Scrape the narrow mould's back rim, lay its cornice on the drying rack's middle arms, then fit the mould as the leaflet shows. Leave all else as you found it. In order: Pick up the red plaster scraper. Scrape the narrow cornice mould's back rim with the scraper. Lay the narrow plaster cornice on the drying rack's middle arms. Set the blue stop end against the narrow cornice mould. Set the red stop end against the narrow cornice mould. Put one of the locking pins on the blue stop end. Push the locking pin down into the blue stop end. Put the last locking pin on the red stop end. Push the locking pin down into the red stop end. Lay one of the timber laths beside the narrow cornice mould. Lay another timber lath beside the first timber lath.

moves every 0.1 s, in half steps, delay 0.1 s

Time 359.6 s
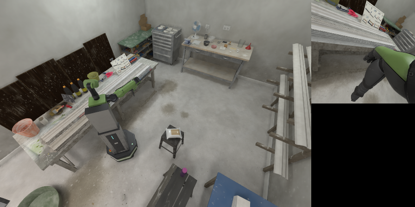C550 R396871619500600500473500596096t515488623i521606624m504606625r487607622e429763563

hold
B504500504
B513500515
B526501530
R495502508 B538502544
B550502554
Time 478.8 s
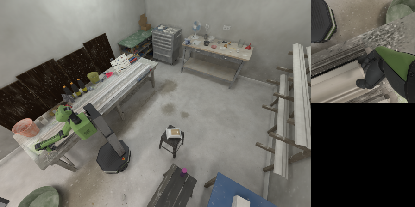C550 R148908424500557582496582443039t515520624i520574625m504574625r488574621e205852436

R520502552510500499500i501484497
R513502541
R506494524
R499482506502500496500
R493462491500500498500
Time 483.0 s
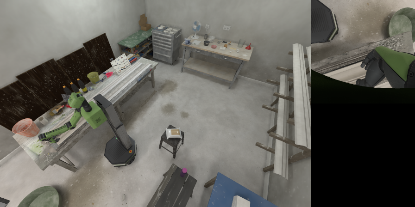C550 R176873436492558581499581442038t515520624i521573625m504574625r488574621e228836455

B446499514
B443499515
B440499516
B438499516
B435499517
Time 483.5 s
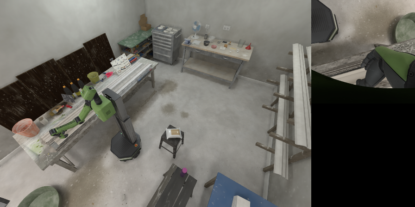C550 R198873451487558581503581442038t515520624i521573625m504574625r488574621e248836473

B434499518
B433499519
B430499519
B429499519
R502498500 B428499520
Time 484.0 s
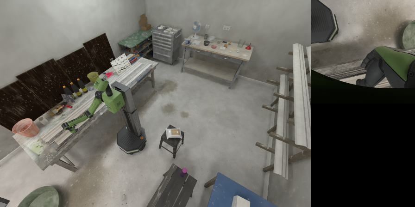C550 R222873471482558579507581442038t515520624i521573625m504574625r488574621e271837495

B427498521
B426498521
B425498519
B425499519
B425499519
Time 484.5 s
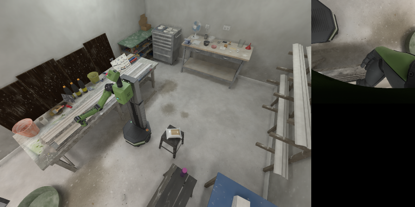C550 R248873493475558578511581443038t515520624i521573625m504574625r488574621e295836522

B425498521
B425498522
B426499519
B427499518
B427498520
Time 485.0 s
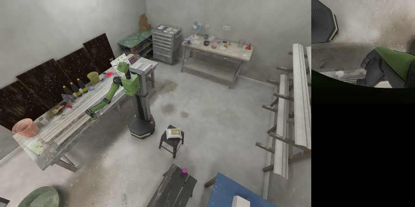C550 R272873519469558576516581444038t515520624i521573625m504574625r488574621e316836551

B429498520
B431499518
R498500500 B432499517
B433499519
B435499518
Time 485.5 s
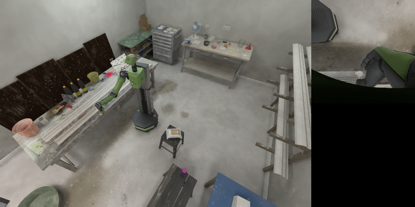C550 R292873545464558573520581445038t515520624i521573625m504574625r488574621e334836580

B437499517
B440499517
B442499516
B445499515
B448499514
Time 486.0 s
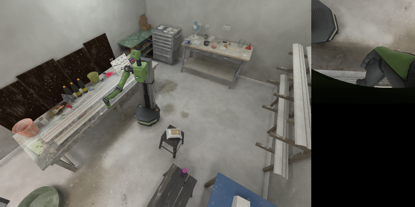C550 R308873568459558570523581447038t515520624i521573625m504574625r488574621e348836606

B450499513
B453499512
B457499511
B460499510
B463499509
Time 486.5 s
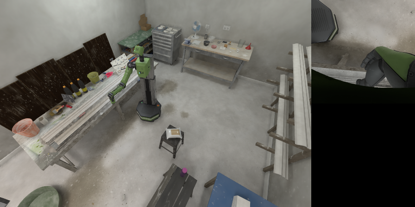C550 R320873587456558568526581448038t515520624i521573625m504574625r488574621e358836628

B467499508
B471499507
B475500505
R500502498 B479500504
B483500504
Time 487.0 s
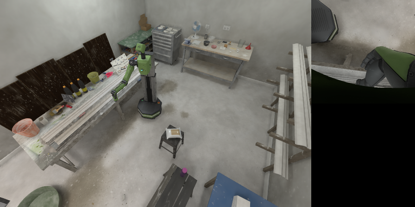C550 R326873599454558567528581449038t515520624i521573625m504574625r488574621e364836642

B486500505
B490500503
B494500501
B497500499
B496500496
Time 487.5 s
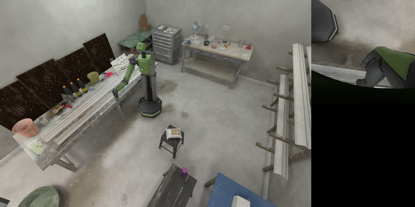C550 R329873603453558566528581449038t515520624i521573625m504574625r488574621e366836647

B493500491
B489500484
B485500477
B481500469
R498500502500502500500 B477501462
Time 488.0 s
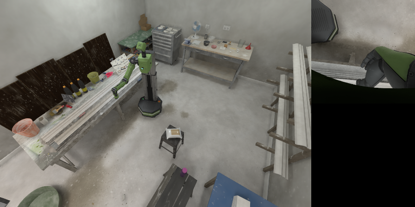C550 R326873614456558569526581448038t515520624i521573625m504574625r488574621e365836655

B473501455
R500498504 B470501451
B468502446
B465502441
B461503438
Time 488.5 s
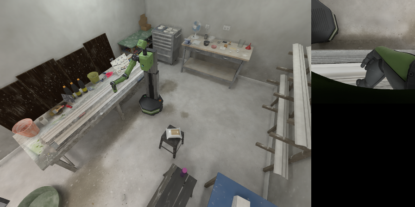C550 R317873653469558576516582444038t515520624i521573625m504574625r488574621e363836684

B458503433
B456504431
R500498502 B453504429
B451504427
B450504425
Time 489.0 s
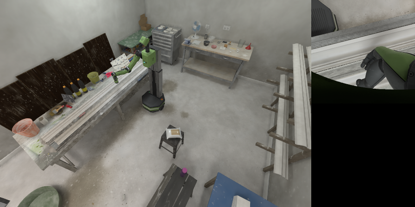C550 R316873712490558581501582442038t515520624i521573625m504574625r488574621e368836729

B448505421
B446505419
B445505420
B444505419
B444505417
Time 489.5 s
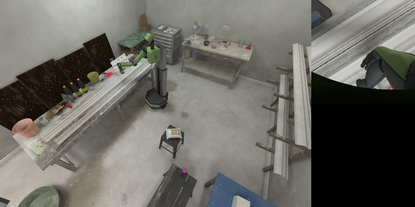C550 R336873780515558580483581445038t515520624i521573625m504574625r488574621e391836780

B445505418
B445505417
B445505419
B446504422
B448504424
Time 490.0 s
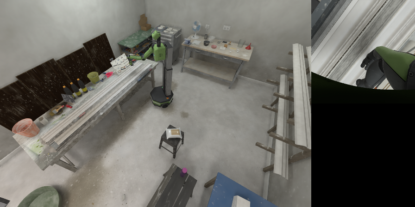C550 R379873841540558571466581453038t515520624i521573625m504574625r488574621e430836823

B450504424
B451504425
B453504430
B455504433
B458504438
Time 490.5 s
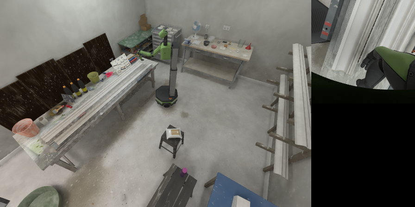C550 R431873881559558557454581464038t515520624i521573625m504574625r488574621e476836850

B461503443
B464503448
R500500498 B467503453
B470502459
B473502466
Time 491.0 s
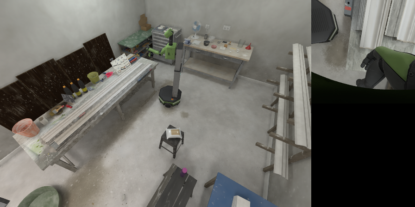C550 R477873901570558543447581475038t515520624i521573625m504574625r488574621e516836861

R498500498 B478502471
B482501477
B486501483
R496500498 B489501486
B493501491
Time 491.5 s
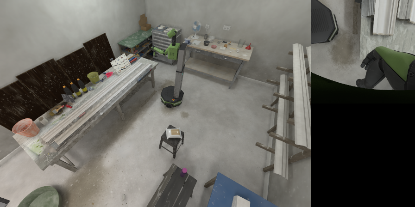C550 R501873906574558535445581481038t515520624i521573625m504574625r488574621e537836862

R500500500 B497501496
hold
hold
hold
hold
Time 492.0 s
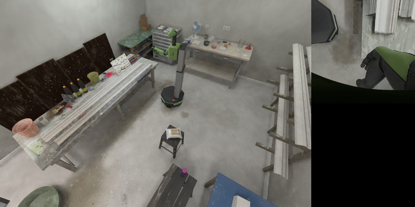C550 R503873906574558534445581481038t515520624i521573625m504574625r488574621e540836862

hold
hold
hold
R507526489491490493500 B500500500
R514550479483478485500
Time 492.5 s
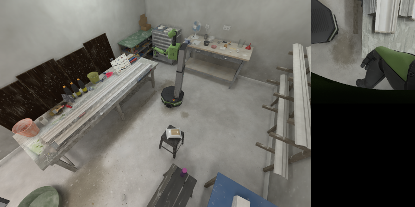C550 R504874907574558534445582481038t515520624i521573625m504574625r488574621e541836862

R518560474479474484500
R520558474479474486500
R522556474479474486500
R524552474479476486500
R528550474477476486500
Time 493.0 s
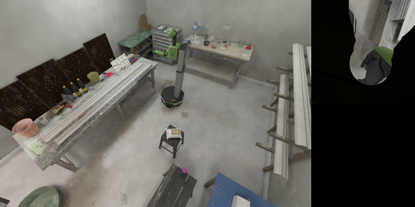C550 R510890900573554541466581453038t515520624i521573625m504574625r488574621e541840858

R528550474477476486500
R530548473477476488500
R534544473477476488500
R536542473475476488500
R538542475475476488500
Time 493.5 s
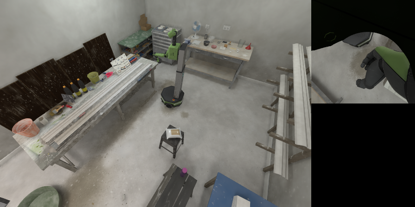C550 R519903893570554546490571431038t515520624i521573625m504574625r488574621e543843854

R542540476475478488500
R544538478475478488500
R546538478473478488500
R548538478473478490500
R550536480473478490500
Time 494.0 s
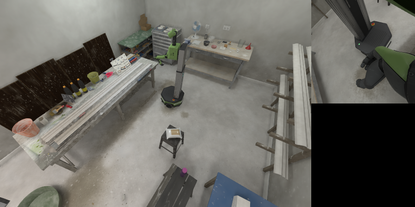C550 R531914887567558547514552416038t515520624i521573625m504574625r488574621e546846851

R557538481473478490500
R559538483473478492500
R563536483473478492500
R567536482471478492500
R571538484471478492500
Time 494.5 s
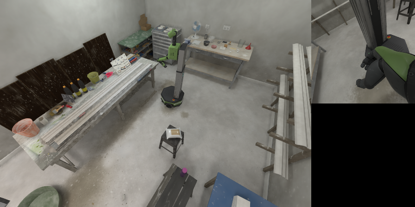C550 R547924882562564545537526411038t515520624i521573625m504574625r488574621e553850849

R575540484471480494500
R579540483471480494500
R583538485472478496500
R589536486472478496500
R593536486472478496500
